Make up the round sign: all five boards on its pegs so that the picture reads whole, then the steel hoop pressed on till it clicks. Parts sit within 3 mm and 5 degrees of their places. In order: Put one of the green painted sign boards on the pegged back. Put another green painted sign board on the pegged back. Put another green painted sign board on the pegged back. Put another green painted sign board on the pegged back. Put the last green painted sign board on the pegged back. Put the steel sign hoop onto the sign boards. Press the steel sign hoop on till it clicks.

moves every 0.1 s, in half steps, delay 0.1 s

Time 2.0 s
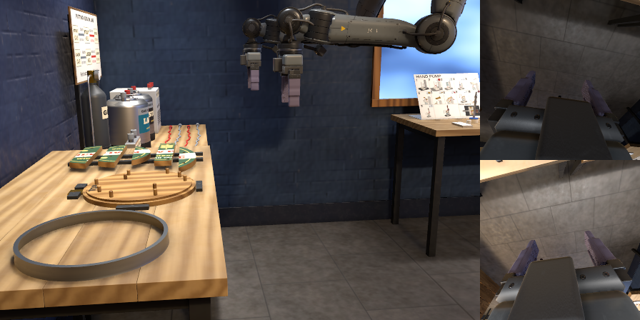C514 R514543697500600500491500600094e603495683 L536544575500600500492500600094e625499559

hold
B500500498
B501500492
B502501484
B503501476
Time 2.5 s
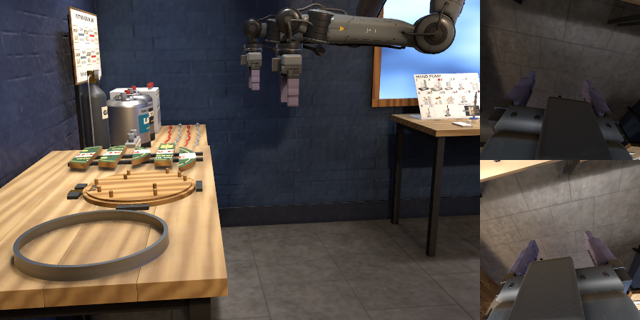C514 R515544699500600500493500600094e604495683 L535544577500600500493500600094e624499560

B504502469
B506502462
B507502455
B507502448
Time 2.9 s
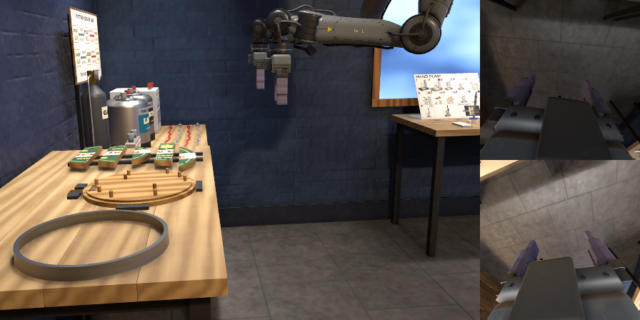C514 R522544712500600500503500600094e609495687 L530544589500600500504500600094e617499562

B507503442
B508503437
B509503433
B510503429
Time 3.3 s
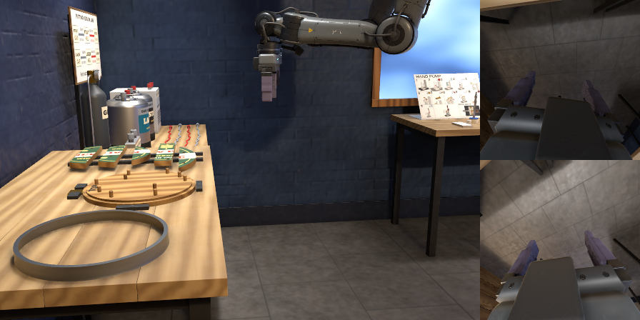C514 R539544733500600500522500598094e618495692 L523544611500600500522500597094e604499568

B510503425
B511503423
B511503421
B511504420
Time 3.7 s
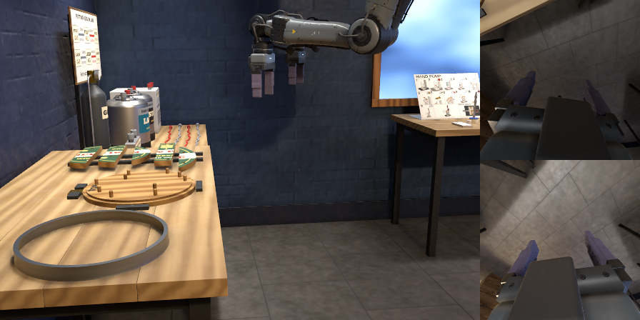C514 R565543756500600500544500590094e632495697 L521544640500600500544500590094e590499579

B511504419
B511503420
B511503421
B510503423
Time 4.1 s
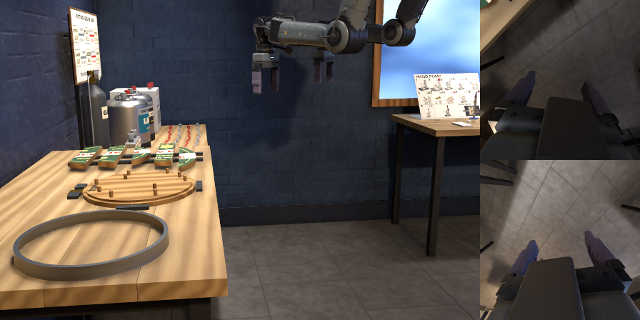C514 R597543772500600500565500576094e647495698 L526544671500600500565500576094e577499595

B510503426
B509503430
B509503434
B508503438
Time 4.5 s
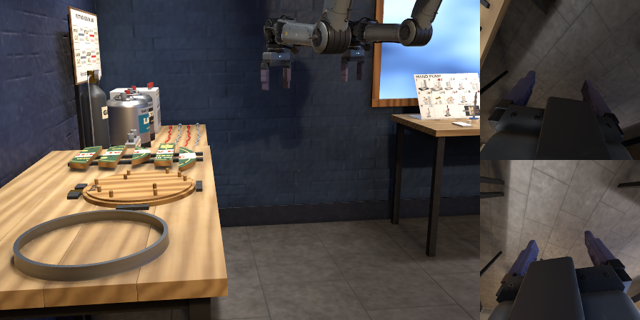C514 R629543779500600500581500559094e662495696 L537544697500600500581500559094e570499611

B508503443
B507502450
B506502456
B505502463
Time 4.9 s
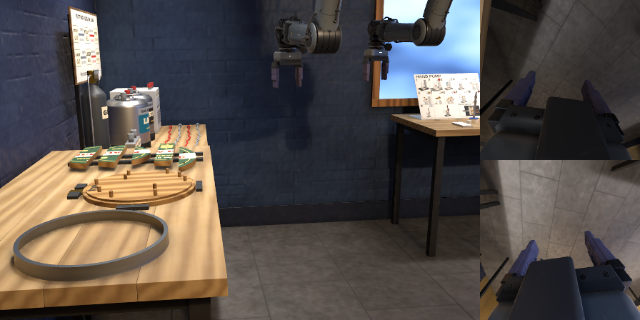C514 R653543780500600500589500545094e672495692 L549544715500600500590500544094e566499625

B504502470
B503501478
B502500485
B501500493
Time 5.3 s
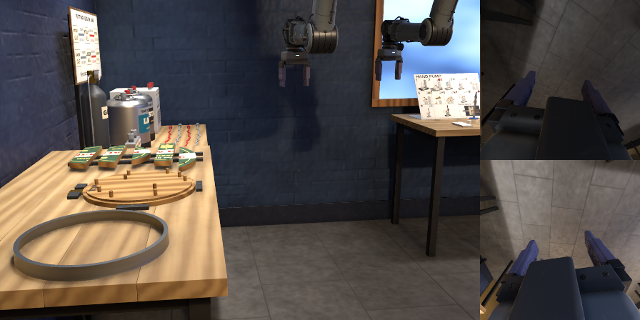C514 R666543778500600500593500537094e678495689 L556544722500600500593500536094e566499633

hold
hold
L468498485504502502472
L437494468508504502500
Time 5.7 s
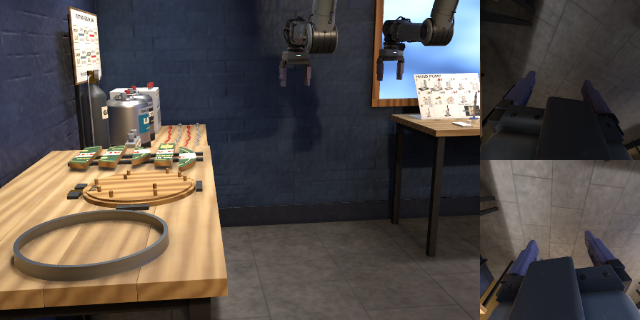C514 R667543778500600500593500536094e678495688 L556544723500600500593500535094e566499634

L415492457510506504500
L409492455508506504500
L407494453506506504500
L405494451506506504500
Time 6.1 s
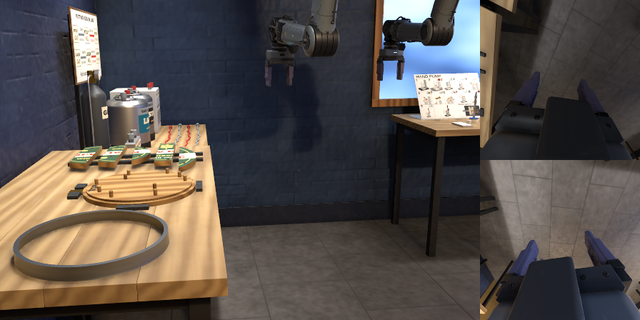C514 R667543778500600500593500536094e678495688 L537542713497600507595500532070e564501625

L405494451504506506500
L405494453502506506500
L405492453500504504500
L407492451498506504500
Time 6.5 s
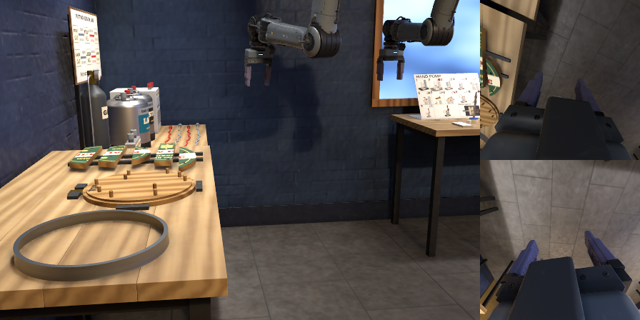C514 R667543778500600500593500536094e678495688 L515541703494599510596503527066e564502620

L407494451498506504500
L406494449498506504500
L406494449496506502500
L407494451496506500500
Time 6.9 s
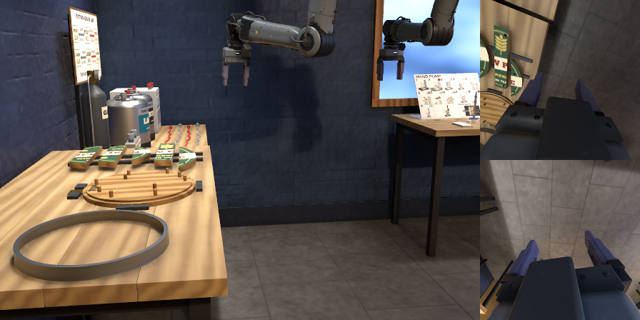C514 R667543778500600500593500536094e678495688 L494539691493599509597505522066e561501622

L409494451496504500500
L410494449496506500500
L408494449496506500500
L407494451496506500500
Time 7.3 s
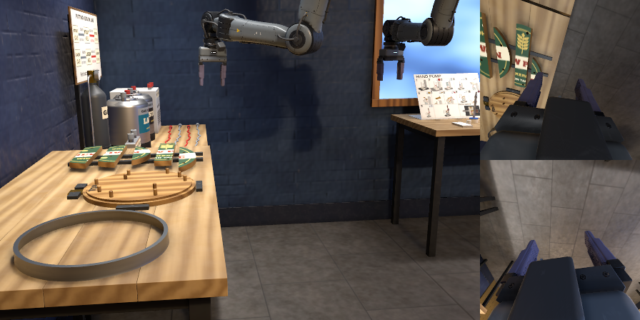C514 R667543778500600500593500536094e678495688 L474538680494600506598505517066e552499626

L407494451496506498500
L408494449494506496500
L408494449494506496500
L410494449496506496500
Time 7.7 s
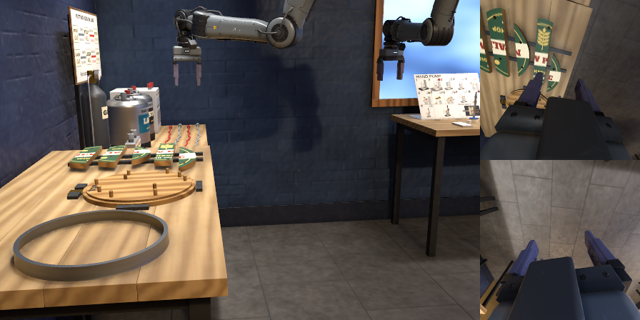C514 R667543778500600500593500536094e678495688 L453537669497600503599503513066e537494629

L417494453496504498500
L427494460496504498500
L457496477
L486498492
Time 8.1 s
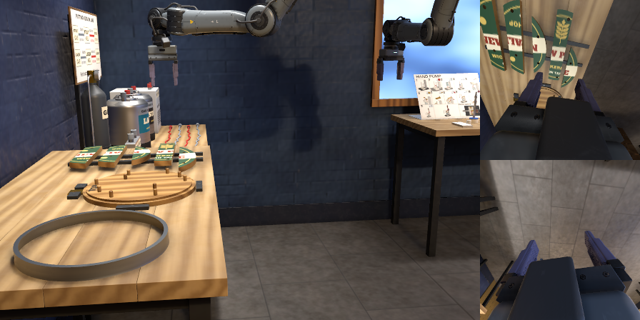C514 R667544778500600500593500536094e678495688 L435535660500600500600500509066e521485628

hold
hold
hold
hold
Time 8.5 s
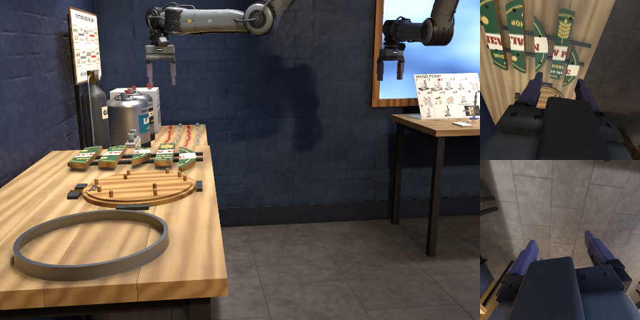C514 R667543778500600500593500536094e678495688 L435535660500600500600500509066e519484627

L502502502
L500502504
hold
hold
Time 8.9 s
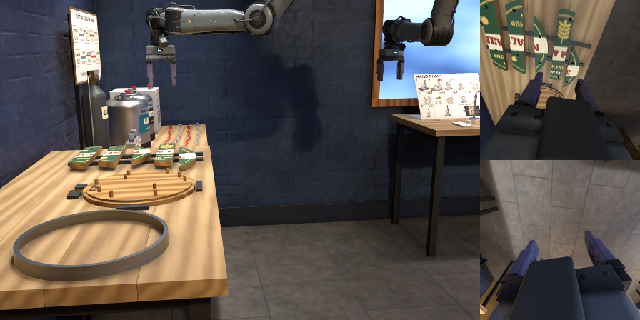C514 R667543778500600500593500536094e678495688 L435536660500600500600500509066e519484627

hold
R500502500 L500502500
R500510500e500510500 L500510500e500510500
R500520500e500522500 L500520500e500522500
R500530500e500532500 L502530498e500532500
R500538500e500538500 L500538500e500536500
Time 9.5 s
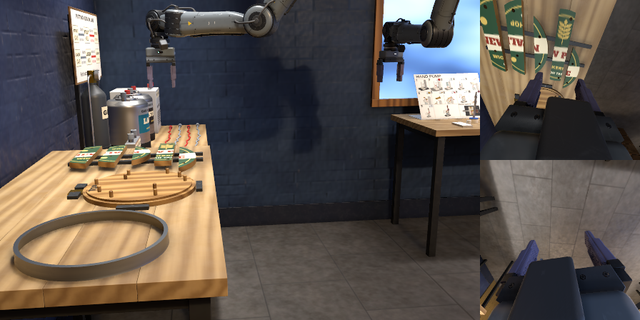C514 R667546778500600500593500536094e678497688 L435538660500600500600500509066e519487627

R500548500e500540498 L500548500e500540500
R500550500e500540498 L500550500e500540498
R500544500e500540500 L500544500e500540500
R500540500e500540500 L500538500e500540500
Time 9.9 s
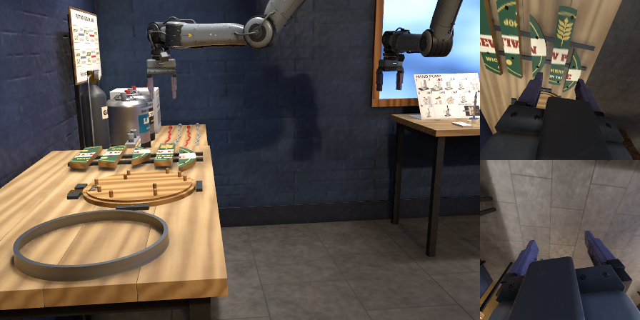C514 R667556778500600500593500536094e678506688 L435548660500600500600500509066e519495627

R500538500e500540500 L500538500e500540500
R500540500e500540500 L500540500e500540500
R500538500e500540500 L500538500e500540500
R500540500e500540500 L500540500e500540500
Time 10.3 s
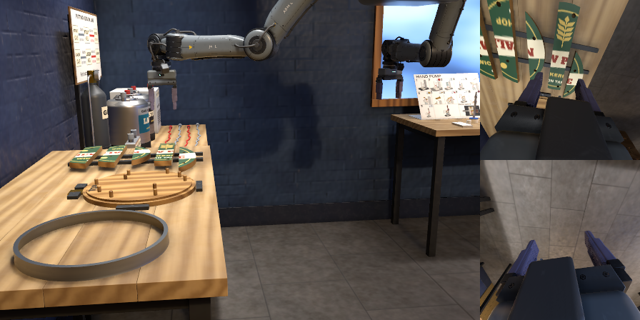C514 R667565778500600500593500536094e678515688 L435557660500600500600500509066e519504627

R500542500e500540500 L500542500e500540500
R500540500e500540500 L500540500e500540500
R500538500e500540500 L500538500e500540500
R500538500e500540500 L500538500e500540500
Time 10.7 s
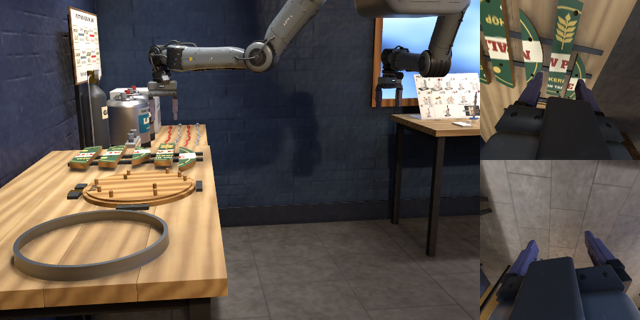C514 R667574778500600500593500536094e678524688 L435567660500600500600500509066e519513627

R500538500e500540500 L500538500e500540500
R500540500e500540500 L500540500e500540500
R500540500e500540500 L500540500e500540500
R500540500e500540500 L500540500e500540500
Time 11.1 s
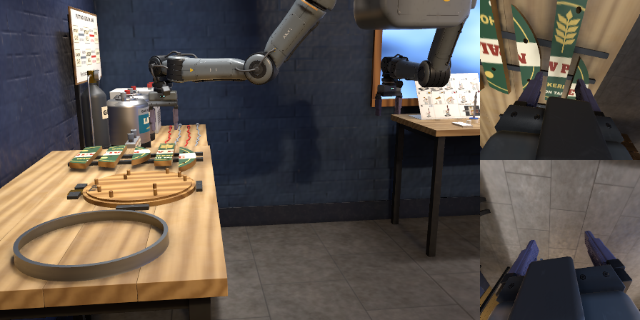C514 R667583778500600500593500536094e678533688 L435575660500600500600500509066e519522627

R500540500e500540500 L500540500e500540500
R500538500e500540500 L500538500e500540500
R500530500e500540500 L500530500e500540502
R500520500e498532500 L500520500e500532502
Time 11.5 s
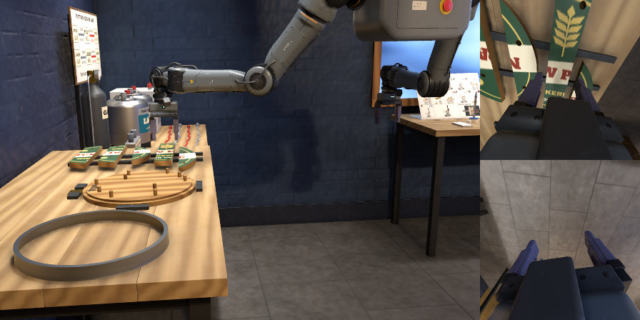C514 R667592778500600500593500536094e678542688 L435584660500600500600500509066e519531627

R500510500e498516500 L500510500e500516502
Le500502500
hold
hold
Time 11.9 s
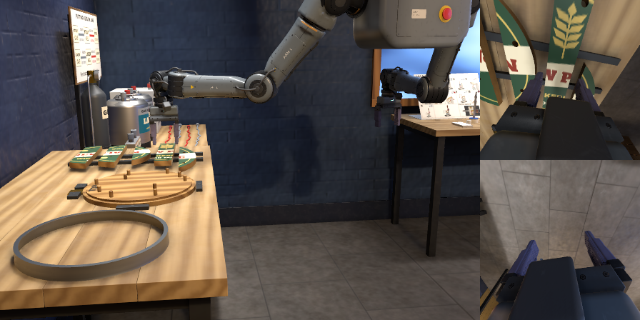C514 R667595778500600500593500536094e678546688 L435587660500600500600500509066e519535627

hold
L498520502
L496536504498502498500
L496538504
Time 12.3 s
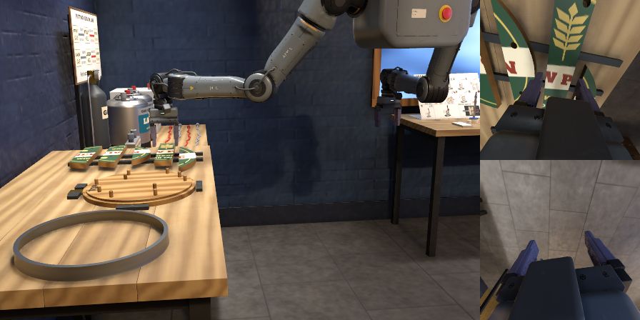C514 R667595778500600500593500536094e678546688 L435590660500600500600500509066e519535627

R500500500 L496530502
L500518500
hold
L500502500
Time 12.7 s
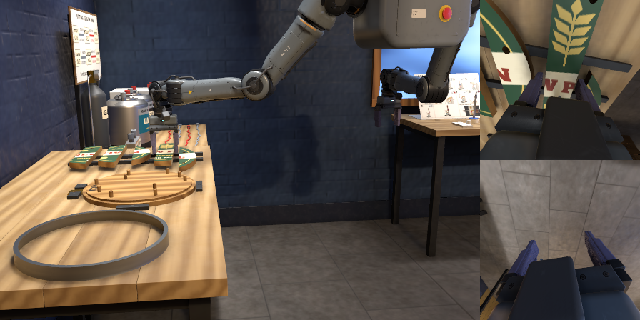C514 R667595778500600500593500536094e678546688 L434595661501600499600499508066e517534627

hold
L500500500500500500460
L500500500500500500460
L500500500500500500460
hold
L500500500500500500460
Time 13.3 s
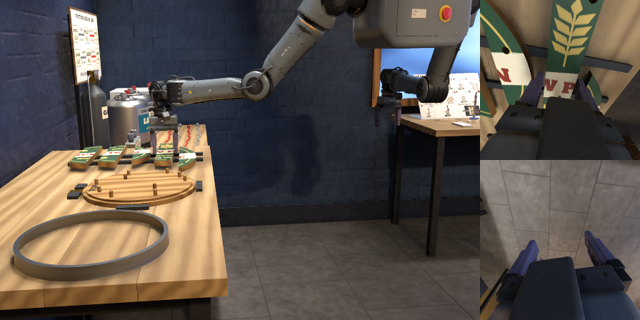C514 R667595778500600500593500536094e678546688 L434595661501600499600499508057e517534627

L500500500500500500490
L500496500500500500490
L500474500500498502490
L498452494502496502500
L497458468502484500500
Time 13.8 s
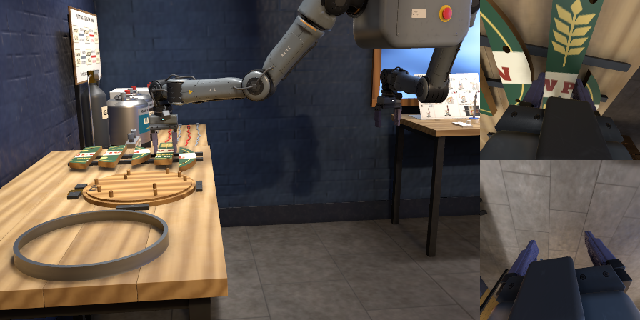C514 R667595778500600500593500536094e678546688 L435593661500600499600500509056e517534627

L498474440500472500500
L498488426500466500500
L498498426500464500500
L498500430500466500500
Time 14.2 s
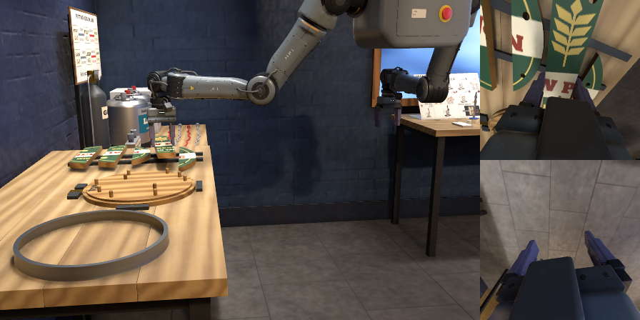C514 R667595778500600500593500536094e678546688 L434587649499600501596500527056e520537624

L496498428498466500500
L496498426498464500500
L496498426500464500500
L498500426500466500500
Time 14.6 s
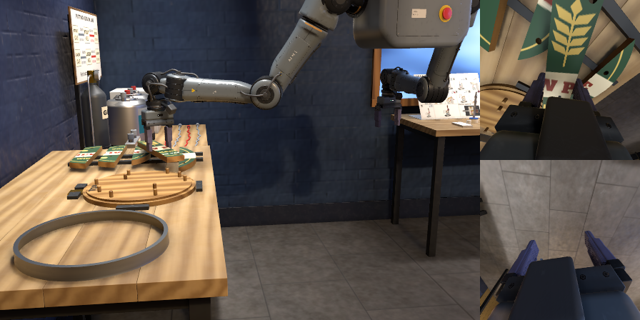C514 R667595778500600500593500536094e678546688 L433587633499600500585501552056e522540618

L498500428500466500500
L496500428500464500500
L496498428500464500500
L498498426498466500500
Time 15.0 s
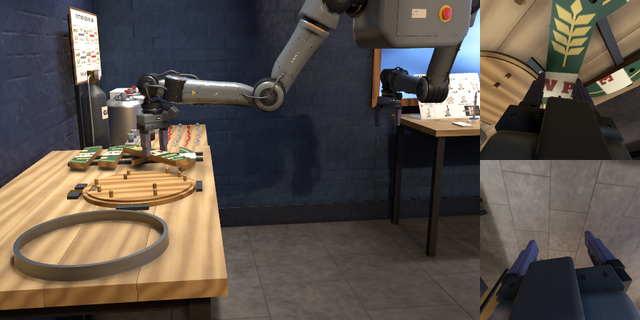C514 R667595778500600500593500536094e678546688 L433587617499600501568500574056e523541612

L498498426498466500500
L496498426500464500500
L496498428500464500500
L496498426500464500500
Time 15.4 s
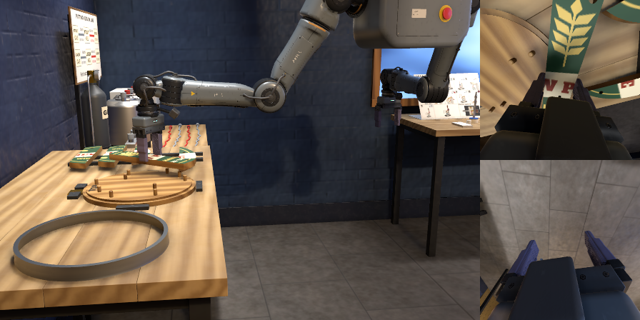C514 R667595778500600500593500536094e678546688 L432587600499600500545500589056e523540606

L498498426500466500500
L498500428498466500500
L496498428498466500500
L496498428500466500500
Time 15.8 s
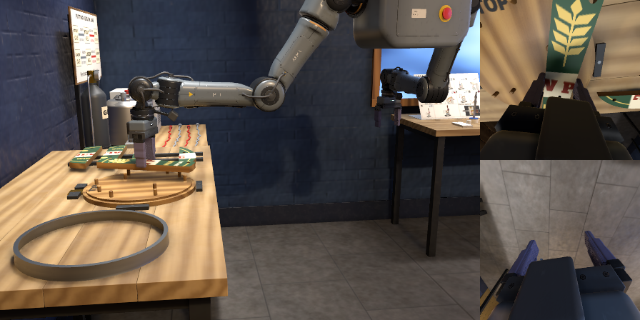C514 R667595778500600500593500536094e678546688 L432587584500600500519500598056e521539600

L498498432500466500500
L500498448500474500500
L499498464498484500500
L499498482498492500500
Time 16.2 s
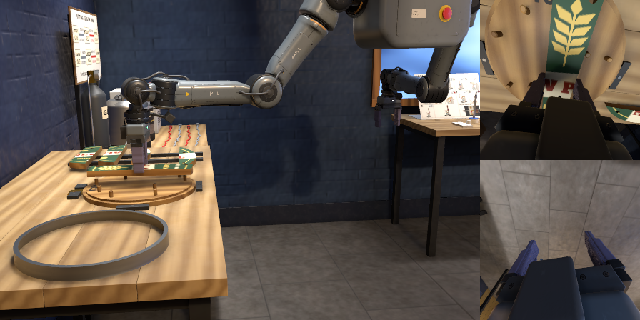C514 R667595778500600500593500536094e678546688 L431587569500600500495500600056e518536595

hold
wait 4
L498498500
hold
hold
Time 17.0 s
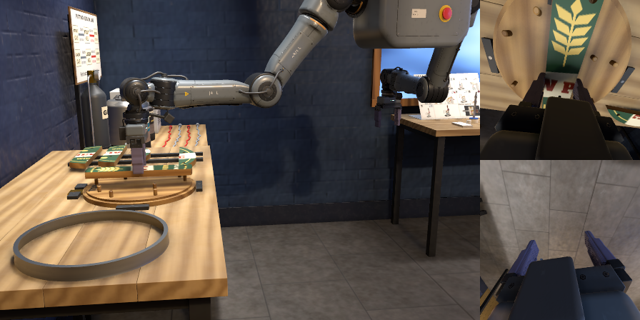C514 R667595778500600500593500536094e678546688 L431587567500600499491501600056e518535594

hold
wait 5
L498508502
L496516504502502500500
L498516504
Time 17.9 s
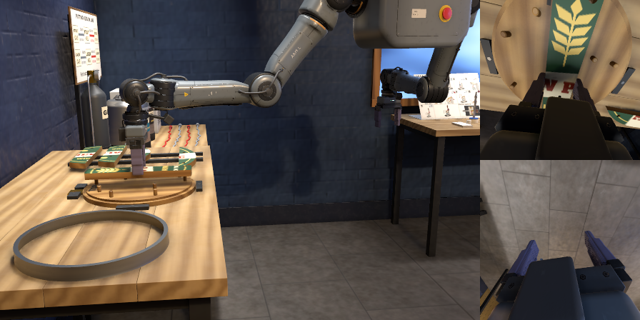C514 R667595778500600500593500536094e678546689 L431588567500600500491500600056e518535594

L498514500
L500514498
L500514500
L500514500
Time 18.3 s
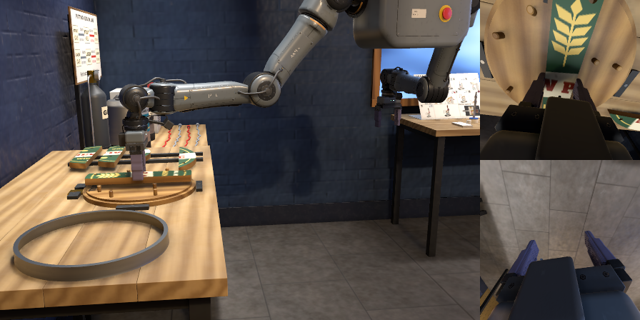C514 R667595778500600500593500536094e678546688 L431592567500600500492500600056e517535594

L500512500
L500506500
hold
hold
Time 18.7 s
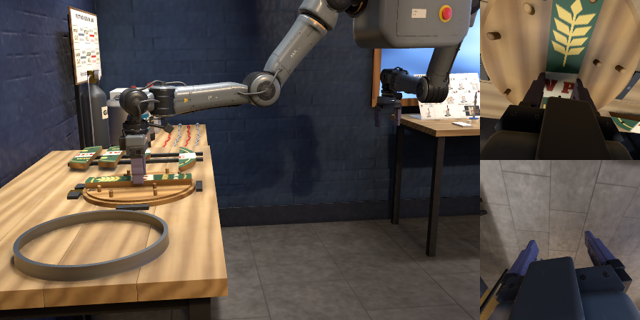C514 R667595778500600500593500536094e678546688 L431594568500600501492500600056e517535594

L500502500500500500516
hold
hold
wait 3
L500496500
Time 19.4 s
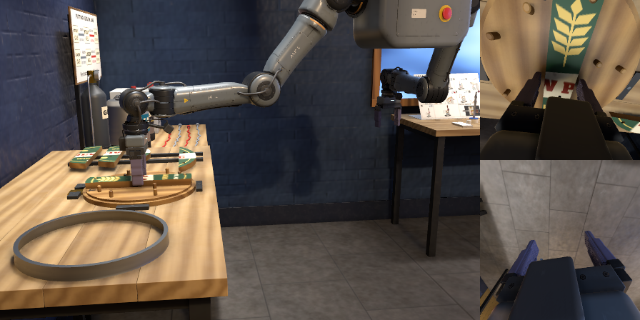C514 R667595778500600500593500536094e678546688 L431594568500600501492499600072e517535594

L500474504500502502500
L502454510498506504500
L507462528498518506500
L515482548498530510500
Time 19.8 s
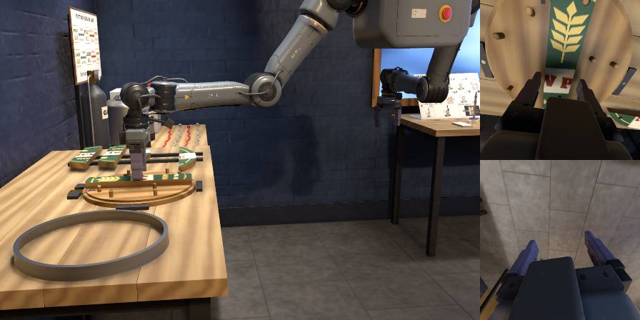C514 R667595778500600500593500536094e678546688 L431588569498600500494500600072e518536595

L518496559496534510500
L520500561496536508500
L518498561498536506500
L518498561498536504500
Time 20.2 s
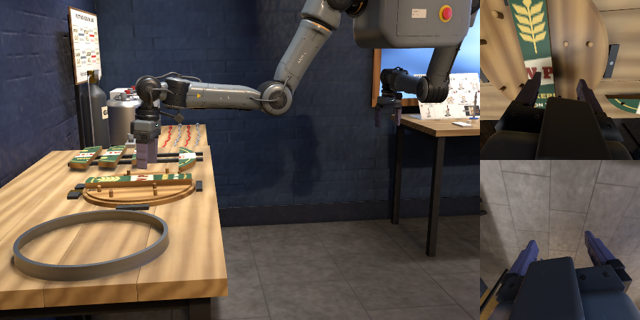C514 R667595778500600500593500536094e678546689 L434586580491600498519503598072e527543600

L518500561496536502500
L520502561498536502500
L520500561498536500500
L520500563498536500500
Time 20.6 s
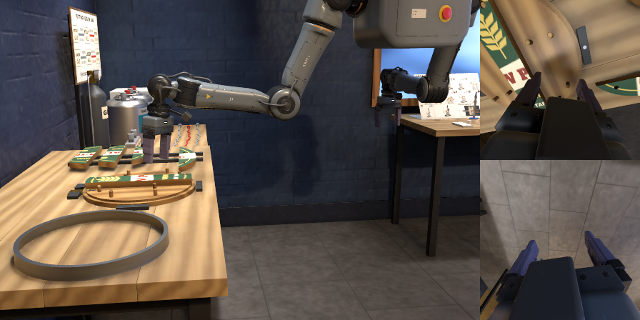C514 R667595778500600500593500536094e678546688 L439586594488599499546507589072e534546605

L520500563498538498500
L522502561498538498500
L520500561498536498500
L520502561496536496500
